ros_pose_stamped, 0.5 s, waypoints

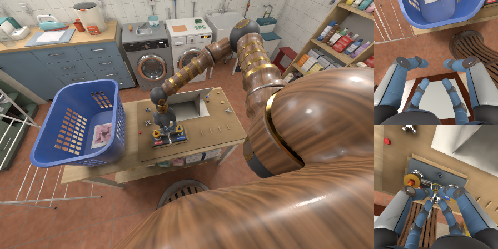R 520 -111 953, 0 0 -100, -63 -78 0, 27, tips 0 -24 179, 23 -1 180, 0 22 180, -24 1 180. L 386 480 1306, 0 0 -100, 34 -94 0, 60, tips 0 40 178, 40 0 178, 0 -40 179, -40 0 178. Base. Head -28 58. Camera 96 -29 1657, 46 -25 -85, -47 -88 0
right_pose: {position: {x: 0.5201, y: -0.1112, z: 0.9528}, orientation: {x: 0.942, y: -0.334, z: 0.000, w: 0.001}}
right_gripper: {position: 0.0268}
right_thumb: {thumb_x: 0.0000, thumb_y: -0.0241, thumb_z: 0.1792}
right_index: {index_x: 0.0227, index_y: -0.0006, index_z: 0.1804}
right_middle: {middle_x: 0.0001, middle_y: 0.0223, middle_z: 0.1802}
right_ring: {ring_x: -0.0236, ring_y: 0.0006, ring_z: 0.1796}
left_pose: {position: {x: 0.3855, y: 0.4800, z: 1.3061}, orientation: {x: 0.985, y: 0.172, z: 0.000, w: 0.002}}
left_gripper: {position: 0.0599}
left_thumb: {thumb_x: 0.0000, thumb_y: 0.0399, thumb_z: 0.1785}
left_index: {index_x: 0.0397, index_y: 0.0000, index_z: 0.1784}
left_middle: {middle_x: 0.0000, middle_y: -0.0395, middle_z: 0.1786}
left_ring: {ring_x: -0.0397, ring_y: 0.0000, ring_z: 0.1784}
base: {forward: 0.0000, left: 0.0000, turn_left: 0.000}
head: {pan: -0.489, tilt: 1.016}

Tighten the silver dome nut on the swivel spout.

right_pose: {position: {x: 0.5198, y: -0.1103, z: 0.9523}, orientation: {x: 0.691, y: -0.723, z: -0.001, w: 0.002}}
right_gripper: {position: 0.0096}
right_thumb: {thumb_x: 0.0000, thumb_y: -0.0101, thumb_z: 0.1729}
right_index: {index_x: 0.0057, index_y: 0.0004, index_z: 0.1694}
right_middle: {middle_x: 0.0001, middle_y: 0.0049, middle_z: 0.1693}
right_ring: {ring_x: -0.0049, ring_y: -0.0003, ring_z: 0.1691}
left_pose: {position: {x: 0.3854, y: 0.4797, z: 1.3062}, orientation: {x: 0.985, y: 0.172, z: -0.001, w: 0.002}}
left_gripper: {position: 0.0600}
left_thumb: {thumb_x: 0.0000, thumb_y: 0.0401, thumb_z: 0.1785}
left_index: {index_x: 0.0401, index_y: 0.0000, index_z: 0.1785}
left_middle: {middle_x: 0.0000, middle_y: -0.0401, middle_z: 0.1784}
left_ring: {ring_x: -0.0401, ring_y: 0.0000, ring_z: 0.1785}
base: {forward: -0.0001, left: -0.0001, turn_left: 0.000}
